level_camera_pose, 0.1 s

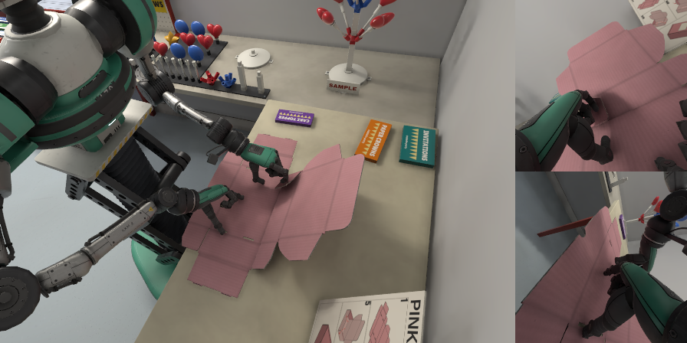R -160 761 437, 53 81 -25, 43 0 90, 73, tips 15 -13 122, 15 107 123, 6 43 74, -10 40 66, -22 39 60. L -36 747 522, 27 92 -28, -90 34 27, 33, tips 15 -14 109, 15 -80 110, 6 -44 74, -10 -40 66, -22 -39 59. Base. Camera 773, -9 79 61, 99 11 0
R460690359553581475543500590073t500500500i500500500m500500500r500500500l500500500 L491687381527592472410534527033t500500500i500500500m500500500r500500500l500500500 B500500500

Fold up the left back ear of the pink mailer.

R459694359550582475543502590058t511505501i512501500 L490686384523592470410532529033i500499500
